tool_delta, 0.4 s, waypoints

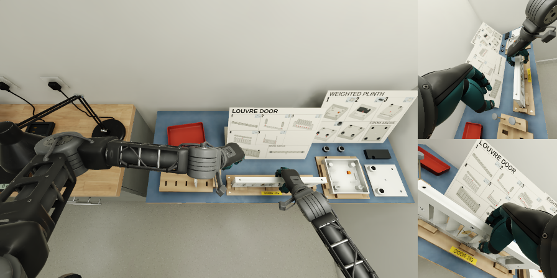R 305 787 133, 1 100 1, 0 -1 100, 40, tips 15 19 124, 24 74 126, 6 74 125, -10 40 66. L 77 629 171, 0 100 0, -82 0 -58, 24, tips 15 -28 124, 23 -66 125, 6 -67 126, -10 -40 67. Base. Head 16 67. Camera 1733, 0 92 39, 100 0 0

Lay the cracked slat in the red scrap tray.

R500500496500501501483t502525494i499486497m499486496r500500495 L500499500500500500499t500500500m500501500r500500500 B500500500
